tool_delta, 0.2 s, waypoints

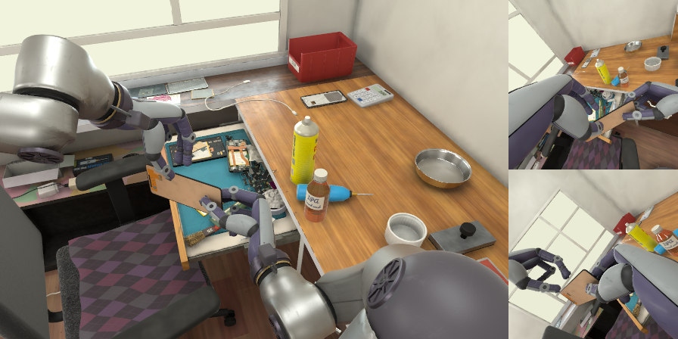R -84 476 443, -89 0 46, 46 -1 89, 0, tips 17 45 136, 23 59 137, 6 58 137, -11 28 71. L -138 418 473, 12 99 -6, -45 0 -89, 24, tips 16 -31 137, 24 -71 138, 6 -72 138, -11 -31 88. Camera 825, -1 67 74, 100 1 0

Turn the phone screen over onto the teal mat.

R500500500500500500500t502520491i499489495m500491496r500500500 L501497515493501498498t500498500i500502499m500500500r500500499
